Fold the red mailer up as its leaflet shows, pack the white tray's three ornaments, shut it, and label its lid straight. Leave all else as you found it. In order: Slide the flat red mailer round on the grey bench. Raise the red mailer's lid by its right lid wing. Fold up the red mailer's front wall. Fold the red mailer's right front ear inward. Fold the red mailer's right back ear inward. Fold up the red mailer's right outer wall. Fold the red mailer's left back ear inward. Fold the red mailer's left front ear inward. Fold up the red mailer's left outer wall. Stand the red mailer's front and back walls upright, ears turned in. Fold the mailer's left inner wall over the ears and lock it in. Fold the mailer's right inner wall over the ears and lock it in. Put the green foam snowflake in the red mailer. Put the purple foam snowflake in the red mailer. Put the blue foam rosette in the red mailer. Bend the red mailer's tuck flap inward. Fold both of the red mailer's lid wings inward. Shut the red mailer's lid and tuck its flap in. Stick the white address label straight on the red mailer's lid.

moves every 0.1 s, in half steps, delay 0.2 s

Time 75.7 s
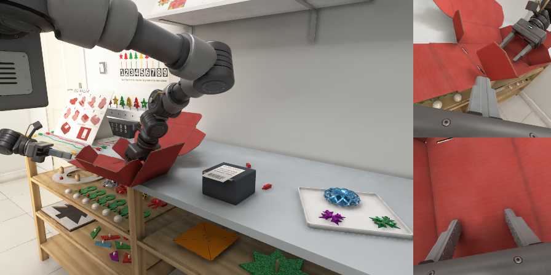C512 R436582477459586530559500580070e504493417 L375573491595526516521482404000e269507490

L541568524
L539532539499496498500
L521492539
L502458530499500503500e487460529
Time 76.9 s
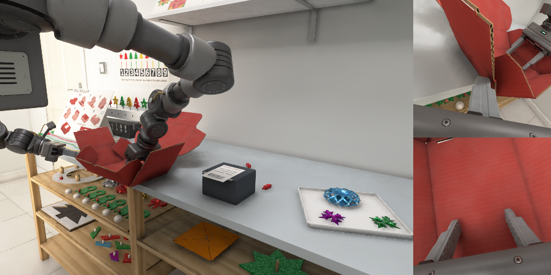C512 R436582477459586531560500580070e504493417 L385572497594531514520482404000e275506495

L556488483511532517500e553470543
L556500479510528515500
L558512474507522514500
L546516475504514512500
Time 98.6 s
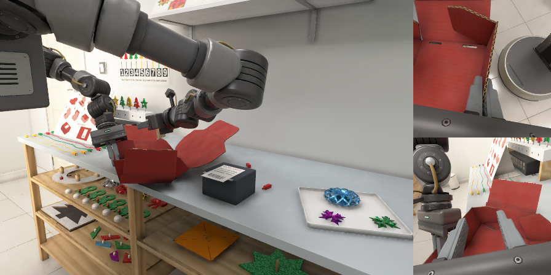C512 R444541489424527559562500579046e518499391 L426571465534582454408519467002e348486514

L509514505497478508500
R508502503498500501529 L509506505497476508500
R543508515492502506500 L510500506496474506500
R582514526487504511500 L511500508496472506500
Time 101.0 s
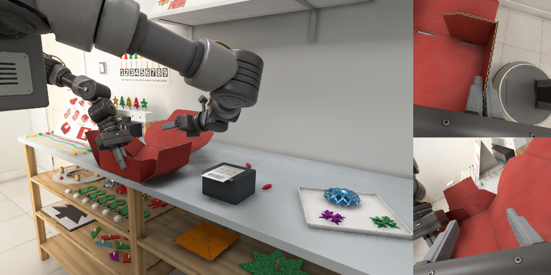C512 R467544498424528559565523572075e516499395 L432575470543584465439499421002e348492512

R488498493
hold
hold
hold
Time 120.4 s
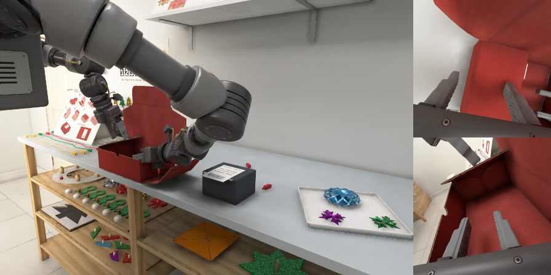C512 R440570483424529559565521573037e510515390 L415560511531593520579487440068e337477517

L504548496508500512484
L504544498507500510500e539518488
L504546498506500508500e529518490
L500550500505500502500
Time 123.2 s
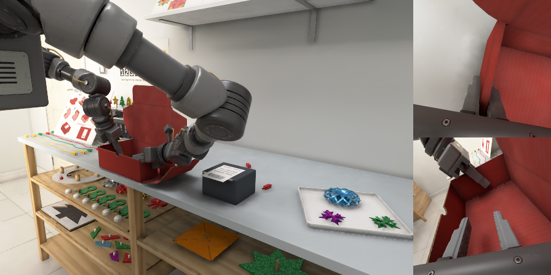C512 R440570483424529558565521573037e510515390 L413577513522593530579501439008e346486514

L500504500501500502507
L501510502503500505500
L499514503504500507500
L497516504507500510507
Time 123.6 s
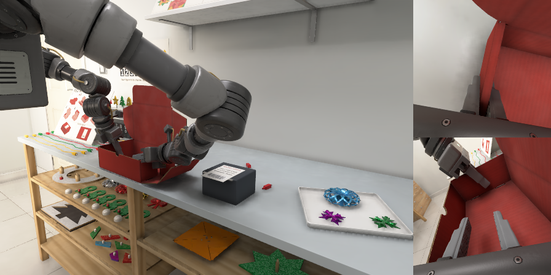C512 R440570483424529558565521573037e510515390 L412577513522593531579502439009e346486514

L496518502
L498522501504500507507
L498528501
L498530501503500505507
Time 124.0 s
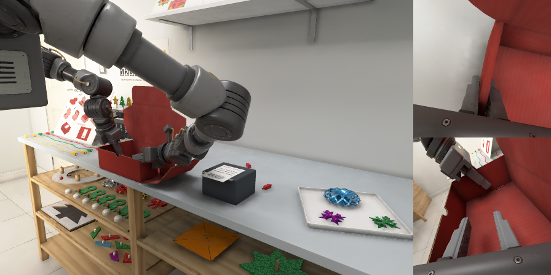C512 R440570483424529558565521573037e510515390 L412578513519593533579505439011e348487513

L498532501
L498526501503498505511
L496526504505498506500
L496522504507498505500
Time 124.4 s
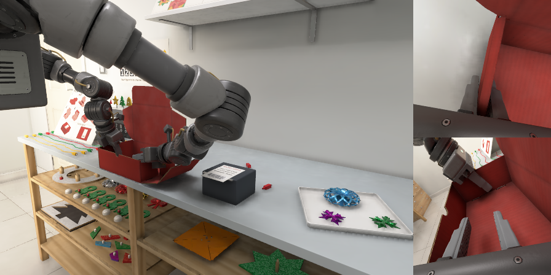C512 R440570483424529558565521573037e510515390 L412580513518593532579506439019e349488513

L496524506
L498526505
hold
hold
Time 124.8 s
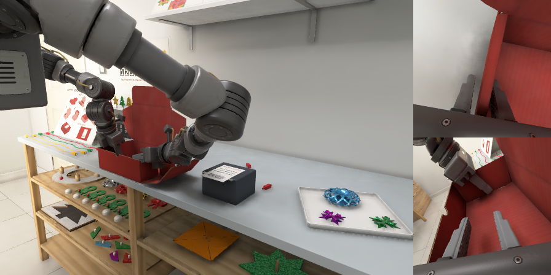C512 R440570483424529558565521573037e510515390 L411581513515593533579509439023e351488512

hold
L503514505504498496500
L504506504502498490500
L504498504500498487500
L504492504500498487477
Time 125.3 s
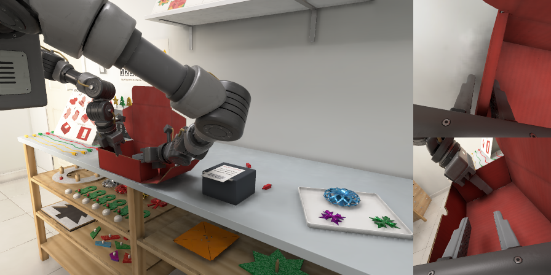C512 R440570483424529558565521573037e510515390 L411581513514594531579508439023e351488512

L502492504500500491500
L500496504499500494500
hold
L499498503
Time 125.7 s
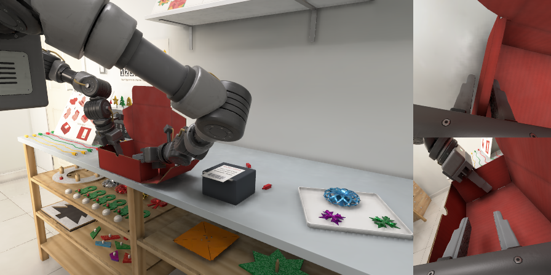C512 R440570483424529559565521573037e510515390 L412579513521593530579501439018e346488514

hold
hold
L501500502
hold
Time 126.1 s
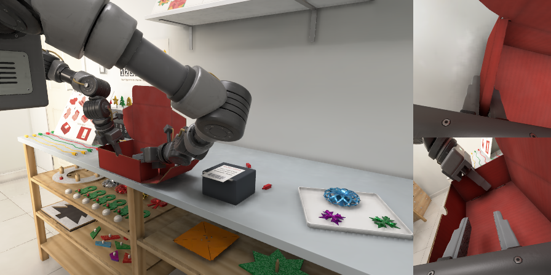C512 R440570483424529559565521573037e510515390 L412579513522593529579501439008e345488514

hold
L499506503504500503507
L499512503505500506500
L497514504506500508500
L497516504506498508507
L497518504
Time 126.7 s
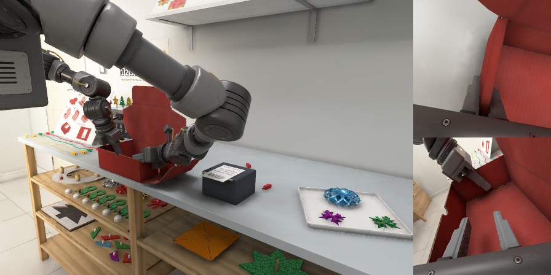C512 R440570483424529559565521573037e510515390 L412579513521593530579502439009e346488514

L499522503504500504507
L499526503
L497526504503500505507
L497526504
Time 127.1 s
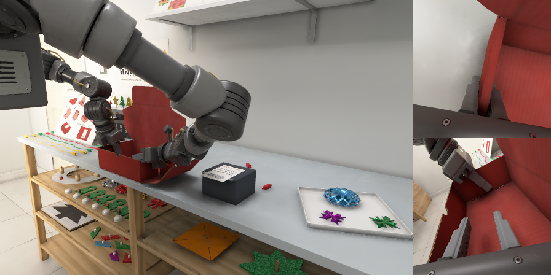C512 R440570483424529558565521573037e509515390 L412579513520593532579504439011e347489513

hold
hold
hold
hold
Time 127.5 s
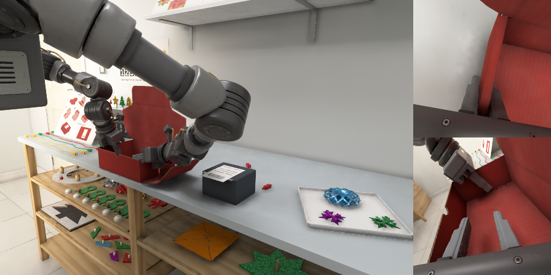C512 R440570483424529558565521573037e509515390 L412580513519593531579504439011e348489513

hold
hold
L496522506506498504510
L495522507507498505507
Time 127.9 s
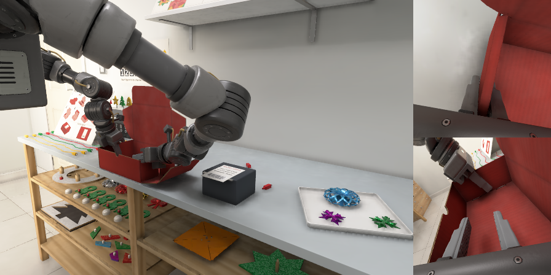C512 R440570483424529558565521573037e509515390 L412580513519593531579505439011e348489513

L495524507
L496522506
L497524508
L497526508
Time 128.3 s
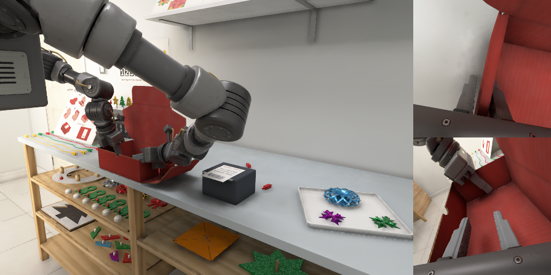C512 R440570483424529558565521573037e510515390 L411581513517593532579507439019e349489513

L497526508
hold
R499510503
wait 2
L501516506504498496511
L505506502503498492500
L507498501501500488500
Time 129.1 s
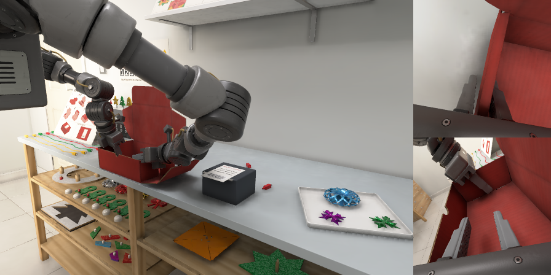C512 R440570483424529558565521573037e509515390 L411581513516594531579507439019e349489513

L511492499498500487500
L507492501
L504496500
hold
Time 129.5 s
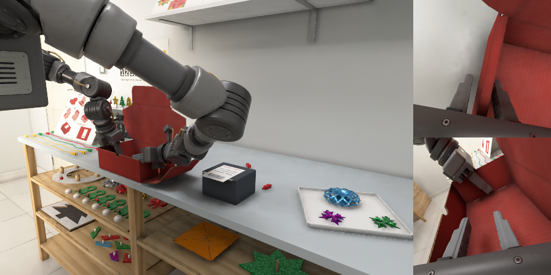C512 R440570483424529559565521573037e510515390 L412580513521594529579501439030e346489514

hold
hold
hold
L499504503
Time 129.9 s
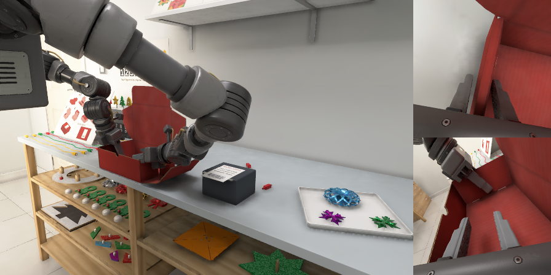C512 R440570483424529559565521573037e510515390 L413579512522593529579500439030e345489514

L498506501
hold
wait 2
L495502507506500508494e521490498
L489500510512500514500
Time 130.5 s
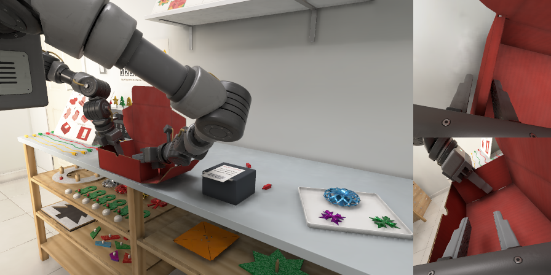C512 R440570483424529559565521573037e510515390 L413579512522593529579500439030e345489514

L490500512
L491502509
L493504508
hold
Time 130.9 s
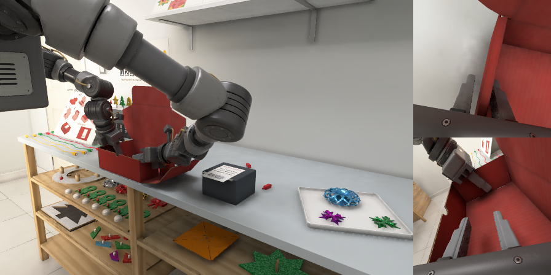C512 R440570483424529559565521573037e510516390 L411579513516593534579508439024e350487513

L498510505
L497514504
L497520504501500502500
L497524504
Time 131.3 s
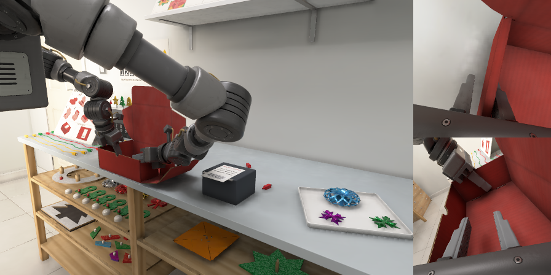C512 R440570483424529559565521573037e510516390 L410579514517593534579508439024e349487513

L498528505
L498530505
L499530507
hold
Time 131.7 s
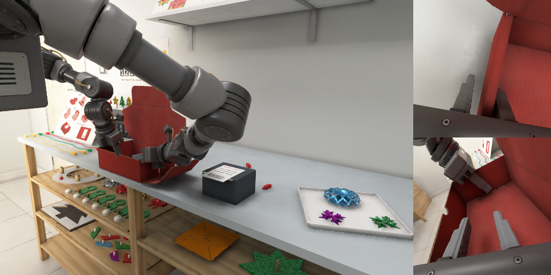C512 R440570483424529559565521573037e510516390 L410581514516593532579508439024e349488513

hold
R501510502 L502530508
L502532508
L502534508
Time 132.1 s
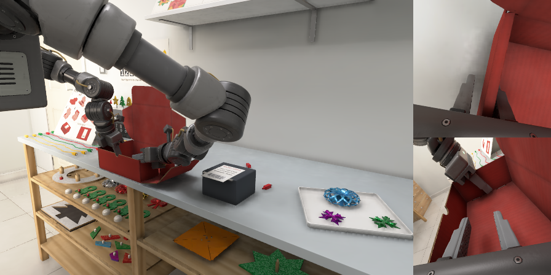C512 R440570483424529558565521573037e510516390 L410581514515594531579508439024e349488513

L502536508
hold
hold
hold
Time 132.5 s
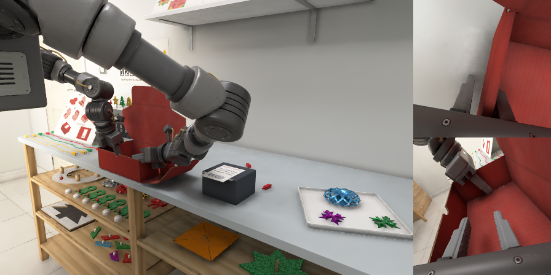C512 R440570483424529558565521573037e510516390 L410581513515594530579507439024e349488513

hold
L501532511
R501486502 L503528510510500493500
R501442502 L504524507509500491500
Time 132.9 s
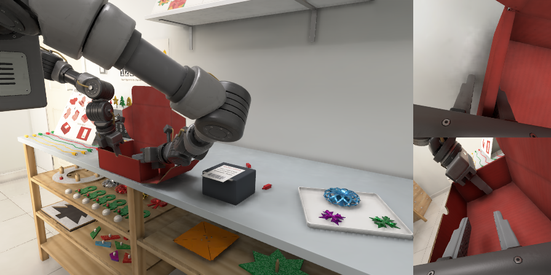C512 R440570483424529558565521573037e510516390 L410582513514594530579508439024e350489513

R502402504 L507518505507500488500
R503388501 L508512503505498488500
R510406493495506503513 L506510504506498490500
R527434482485516505500
